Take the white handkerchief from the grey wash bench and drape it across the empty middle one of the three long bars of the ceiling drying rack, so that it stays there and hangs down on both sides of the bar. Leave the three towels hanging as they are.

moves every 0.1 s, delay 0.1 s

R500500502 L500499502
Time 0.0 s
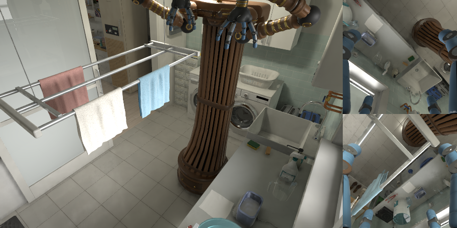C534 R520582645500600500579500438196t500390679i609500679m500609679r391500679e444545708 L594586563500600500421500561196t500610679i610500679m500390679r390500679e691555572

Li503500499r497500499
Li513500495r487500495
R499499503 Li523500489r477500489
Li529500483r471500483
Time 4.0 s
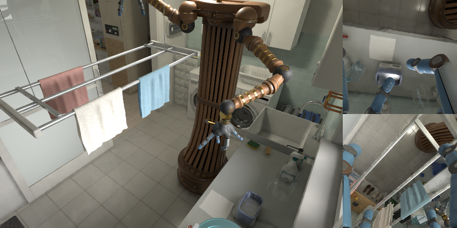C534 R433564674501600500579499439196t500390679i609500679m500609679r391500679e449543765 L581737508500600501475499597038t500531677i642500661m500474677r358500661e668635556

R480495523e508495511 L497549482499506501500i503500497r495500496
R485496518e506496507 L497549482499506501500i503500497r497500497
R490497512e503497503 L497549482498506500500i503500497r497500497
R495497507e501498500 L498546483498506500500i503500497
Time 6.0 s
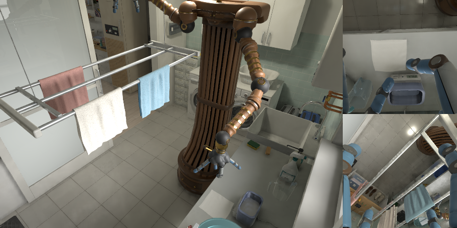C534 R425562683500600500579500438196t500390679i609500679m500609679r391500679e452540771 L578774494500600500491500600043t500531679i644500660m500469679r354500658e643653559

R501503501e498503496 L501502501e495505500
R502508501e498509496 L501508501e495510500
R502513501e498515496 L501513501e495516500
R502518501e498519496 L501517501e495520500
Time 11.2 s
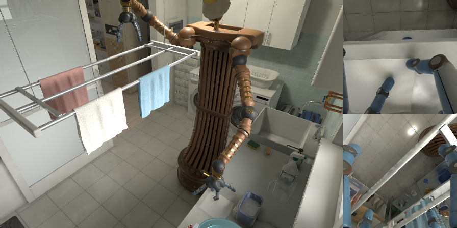C534 R425611682500600500579500438196t500390679i609500679m500609679r391500679e452590771 L579833494500600500491500600042t500531679i644500660m500469679r354500658e637707561

hold
hold
L501501502
Lt500501500
hold
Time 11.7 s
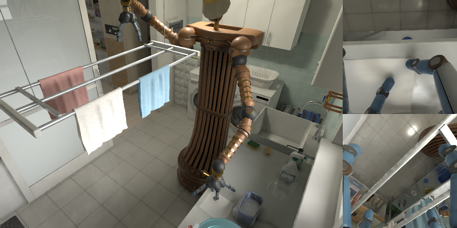C534 R425611683500600500579500438196t500390679i609500679m500609679r391500679e452590771 L579833494500600500491500600042t500530678i644500660m500469679r354500658e637707561

hold
L501502501t500496500i502500498m500505500
hold
Lm500505500
Lt500496500m500505500
hold
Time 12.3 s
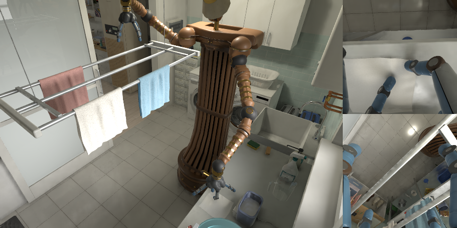C534 R425611683500600500579500438196t500390679i609500679m500609679r391500679e452590771 L579833494500600500491500600032t500526678i643500661m500475678r354500658e637707561

Lt500497501m500504501
Lt500497501m500504501
Lt500497501m500504501
Lt500496500m500505500
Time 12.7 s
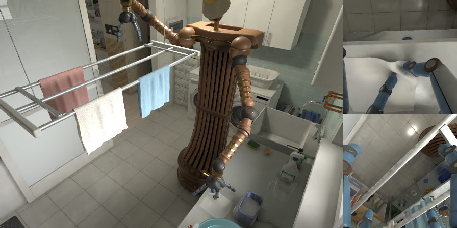C534 R425611683500600500579500438196t500390679i609500679m500609679r391500679e452590771 L579833494500600500491500600021t500521679i643500661m500480679r354500658e637707561

Lt500496500m500505500
Lt500496500m500505500
Lt500496500m500504500
Lt500496501m500504501
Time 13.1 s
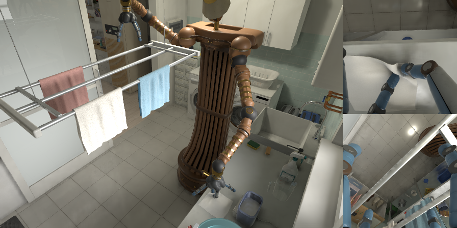C534 R425611683500600500579500438196t500390679i609500679m500609679r391500679e452590771 L579833494500600500491500600011t500516678i643500661m500486678r354500658e637707561

Lt500496501m500504501
Lt500496501m500504501
Lt500495500m500506501
Lt500498500m500505502
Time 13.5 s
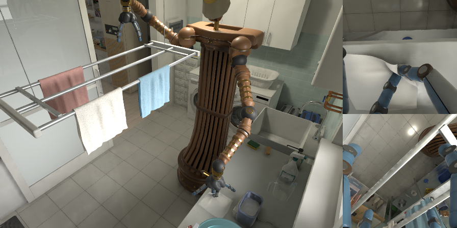C534 R425611683500600500579500438196t500390679i609500679m500609679r391500679e452590771 L579833494500600500491500600000t500511679i643500661m500491679r354500658e637707561

Lt500489494i502500498m500515491r503500503
L502504502t500478486i498500502m500528480r508500506
L502503502t500470480i494500505m500537470
Li492500506r508500506
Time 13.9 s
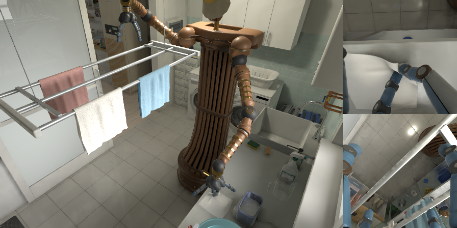C534 R425611683500600500579500438196t500390679i609500679m500609679r391500679e452590771 L579832494500600500491500600000t500512680i641500662m500493681r357500660e637707561

Li492500506r508500506
Li493500505r508500505
Li493500504r508500505
Li495500503r508500505
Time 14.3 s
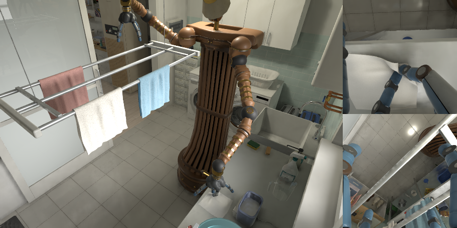C534 R425611683500600500579500438196t500390679i609500679m500609679r391500679e452590771 L579832494500600500491500600000t500511680i632500669m500493680r369500669e637707561

L501502502i495500503r508500505
Li494500504r509500505
R502496500e498497496 L501499501i494500503r509500504e494499501
R502490500e498491496 L502493501i497500502r507500503e494494501
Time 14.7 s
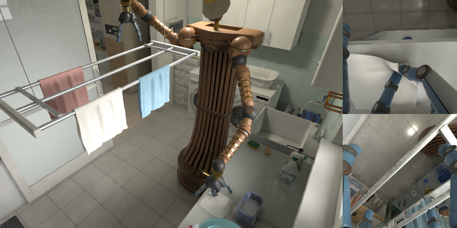C534 R425611683500600500579500438196t500390679i609500679m500609679r391500679e452589771 L579832494500600500491500600000t500511680i625500674m500493680r379500674e637707561

R502485501e498486496 L502486501i499500500e494487501
R502481502e498482496 L501480501i498500501e495482500
R502476502e498480495 L501476502i499500500r501500501e498480499
R502475502e498479494 L501474502i498500501e498479499
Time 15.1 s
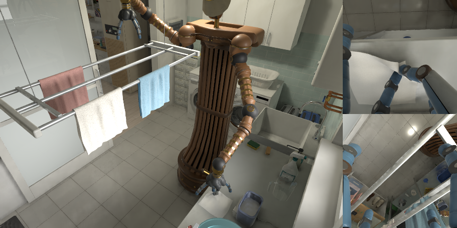C534 R425604682500600500579500438196t500390679i609500679m500609679r391500679e452581771 L579826494500600500491500600000t500511680i621500675m500493680r384500676e639699561

R502478501e498480495 L501477501i498500501e495480500
R502480501e498481495 L500480501i497500501e493482501
R501480501e498481495 L500480501e494482501
R501481501e498481496 L501480501i498500501e494482501
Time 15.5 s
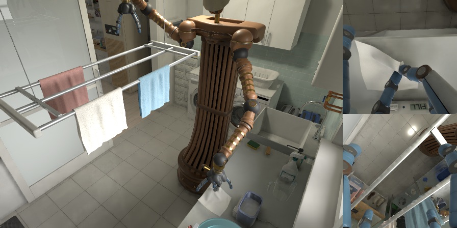C534 R425595683500600500579500438196t500390679i609500679m500609679r391500679e453575770 L579817494500600500491500600000t500511680i619500676m500493680r384500677e639692561

R502480501e498480496 L501480501i498500501e494481500
R502480501e498481496 L501480501e493482500
R502481501e497482496 L501480501e493482501
R502480501e497481496 L501480501i499500500e493481501
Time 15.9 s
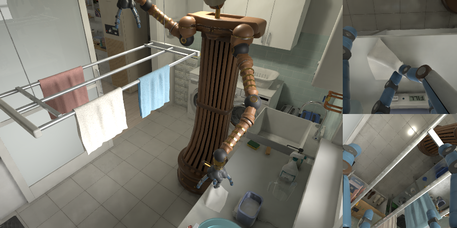C534 R425586682500600500579500438196t500390679i609500679m500609679r391500679e453566770 L579808494500600500491500600000t500511680i617500677m500493680r384500677e639684561

R501479501e498480495 L501479501e494481500
R501479501e498480495 L501479501e495481500
R502480502e498481495 L501479501e494481500
R502480502e498481496 L501480501e493482500
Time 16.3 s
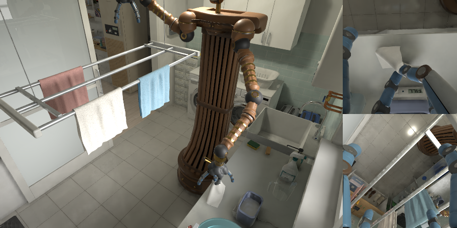C534 R425576682500600500579500438196t500390679i609500679m500609679r391500679e453555770 L579799494500600500491500600000t500511680i615500677m500493680r384500677e639673561

R502481501e497482496 L501481501e493483501
R502481501e497482496 L501481501e493483501
R502480501e498481495 L501480501e494481500
R501481501e498481495 L501480501e494482500
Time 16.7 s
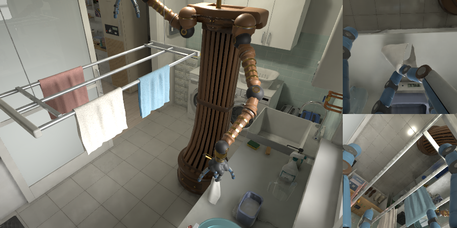C534 R425568682500600500579500438196t500390679i609500679m500609679r391500679e453547770 L579790494500600500491500600000t500511680i615500677m500493680r384500677e639664561

R501483501e497482496 L501483501e492484501
R502488501e497484498 L501488502e488486503
R502493502e497491498 L501493501e489492502
hold
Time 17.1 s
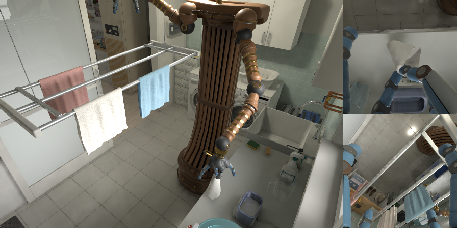C534 R425562682500600500579500438196t500390679i609500679m500609679r391500679e452540771 L579784494500600500491500600000t500511680i615500677m500493680r384500677e637658562

hold
hold
L501498501
hold
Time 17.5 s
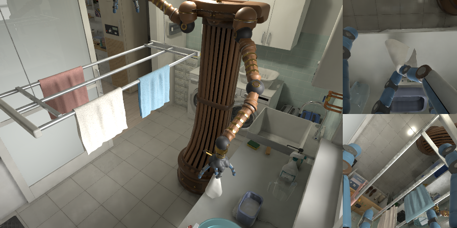C534 R425562683500600500579500438196t500390679i609500679m500609679r391500679e452540771 L579784494500600500491500600000t500511680i615500677m500493680r384500677e637658561

hold
R502499501
hold
hold
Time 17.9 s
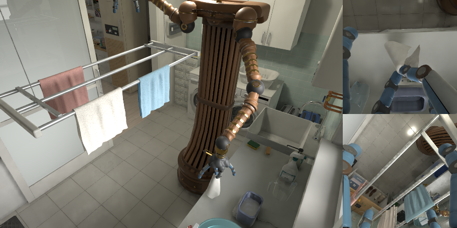C534 R425562682500600500579500438196t500390679i609500679m500609679r391500679e452540771 L579784494500600500491500600000t500511680i615500677m500493680r384500677e637658561

hold
hold
hold
L501497501
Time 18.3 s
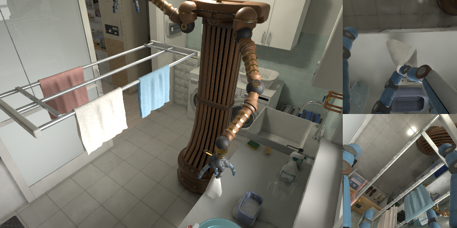C534 R425562682500600500579500438196t500390679i609500679m500609679r391500679e452540771 L579784494500600500491500600000t500511680i615500677m500493680r384500677e637658561

L501492501
L501485501
L500473502501499501500
L496463504502498502500
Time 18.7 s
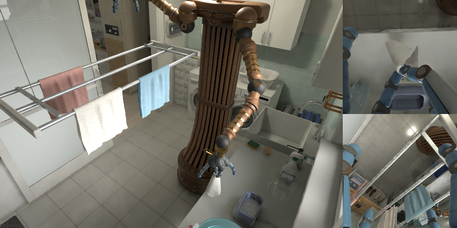C534 R425562682500600500579500438196t500390679i609500679m500609679r391500679e452540771 L579780494500600500491500600000t500511680i615500677m500493680r384500677e642655560

L493454505504496503500
L490449506505495505500
L487447506506494506500
L485448507507494506500
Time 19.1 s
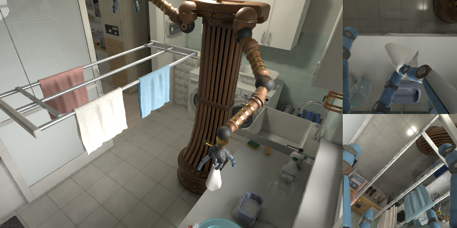C534 R425562682500600500579500438196t500390679i609500679m500609679r391500679e452540771 L576762496495600504486496599000t500511680i615500677m500493680r384500677e650648557

L483449508508493506500e504487496
L482449508509493507500
L482449509509493507500
L483449509508493507500
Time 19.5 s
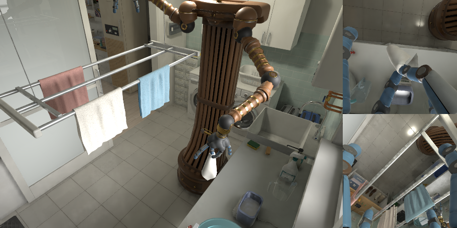C534 R425562682500600500579500438196t500390679i609500679m500609679r391500679e452540771 L567737499484598514476482595000t500511680i615500677m500493680r384500677e656639555

L483449509508493507500
L483449508508493508500
L483449509508493508500
L483449509508493507500
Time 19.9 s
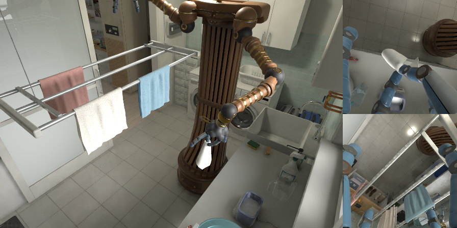C534 R425562682500600500579500438196t500390679i609500679m500609679r391500679e452540771 L560718503474594521469471591000t500511680i616500677m500493680r384500677e659634554

L483449508508493507500
L483450508508493507500
L483450509508493507500
L483449509508493508500
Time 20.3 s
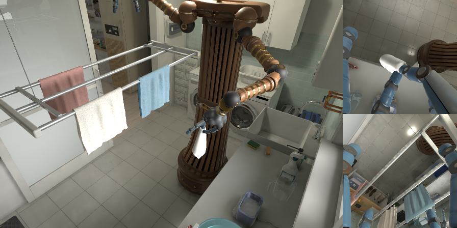C534 R425562682500600500579500438196t500390679i609500679m500609679r391500679e452540771 L552696506462588528463458583000t500511680i616500677m501493680r384500677e661629552

L483450510508493508500
L483450509508493507500
L483450509508493507500
L483450509507493508500
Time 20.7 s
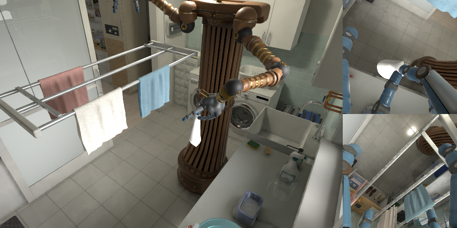C534 R425562682500600500579500438196t500390679i609500679m500609679r391500679e452540771 L542670510449579533459444572000t500512680i616500677m501493680r384500677e662623551

L483450509507493508500
L483450510508493507500
L483451510508493507500m499537472
L483451509507493508500
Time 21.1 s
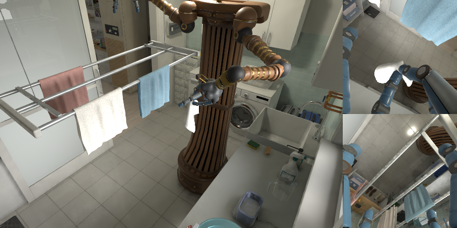C534 R425562682500600500579500438196t500390679i609500679m500609679r391500679e452540771 L534648514438570535458432560000t500512680i616500677m501494680r384500677e662619550

L482451510507493508500
L482451511507493507500
L481452511507494507500
L479452511506494507500
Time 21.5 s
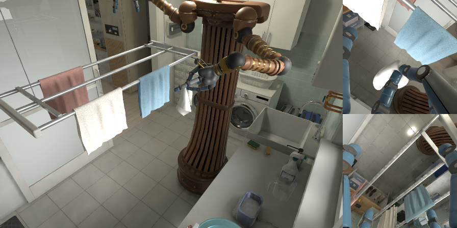C534 R425562682500600500579500438196t500390679i609500679m500609679r391500679e452540771 L526629518429561534458424550000t500512680i616500677m501494680r384500677e661616550

L477454512506494506500
L476454513506494506500
L475455513506494507500
L473457514505494506500
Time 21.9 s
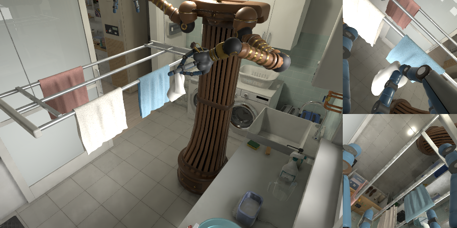C534 R425562682500600500579500438196t500390679i609500679m500609679r391500679e452540771 L516608522421552533461416538000t500512681i616500677m501494680r384500677e657610548

L470459516505495506500
L468461516504496505500
L465465517503497504500
L462469519502497503500
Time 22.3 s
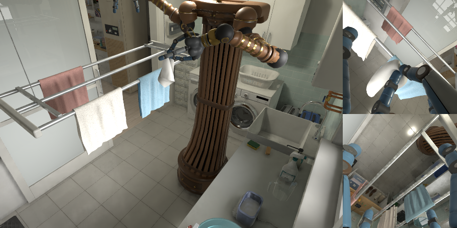C534 R425562682500600500579500438196t500390679i609500679m500609679r391500679e452540771 L500588529415543530465411528000t500512681i616500677m501494680r384500677e646600546

L459475521501498502500
L456480522
L455484524
L456487525
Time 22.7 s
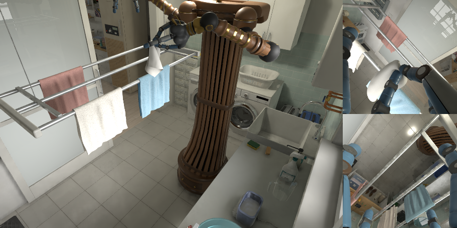C534 R425562682500600500579500438196t500390679i609500679m500609679r391500679e452540771 L483579537413541529466410526000t500512681i616500677m501494680r384500677e635594546

L457489526500499501500
L457491528
L458494529
L459497530
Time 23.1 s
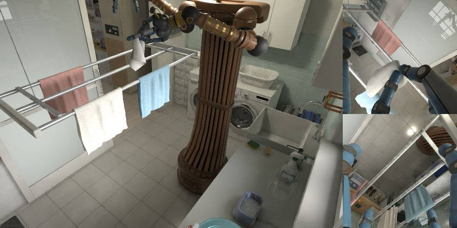C534 R424562683500600500579500438196t500390679i609500679m500609679r391500679e452540771 L462574549413541529466409526000t500512681i616500677m501494680r384500677e619586547

L459500531
L460501532
L460503532
L460504533
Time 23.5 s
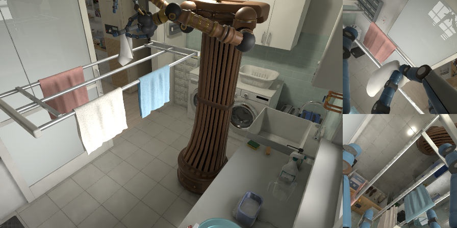C534 R424562683500600500579500438196t500390679i609500679m500609679r391500679e452540771 L441573564413540529466409526000t500512681i616500677m501494680r384500677e598581553

L461504533
L461503533
L461504533
L461504533
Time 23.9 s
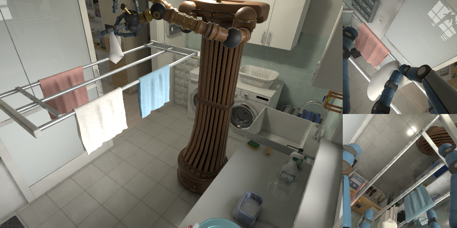C534 R424562683500600500579500438196t500390679i609500679m500609679r391500679e452540771 L422575579413540529467409526000t500512681i616500677m501494680r384500677e581578561

L461504533
L461503532
L465504529
L471504525
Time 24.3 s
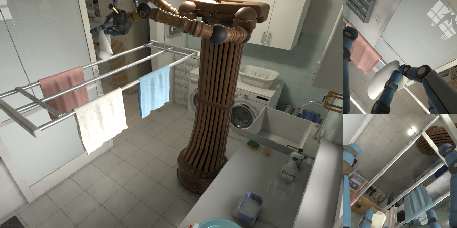C534 R424562683500600500579500438196t500390679i609500679m500609679r391500679e452540771 L403577593413540529467409526000t500512681i616500677m501494680r384500677e564577572

L480502518
L490501510
L498501503
hold
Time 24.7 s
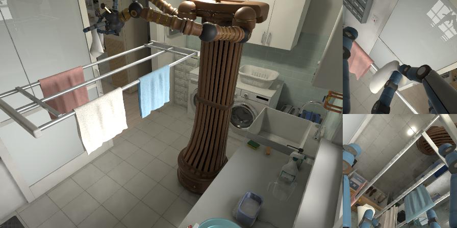C534 R424562683500600500579500438196t500390679i609500679m500609679r391500679e452540771 L394578600413540529466409526000t500512681i616500677m501494680r384500677e558577578

hold
hold
L502499502
hold
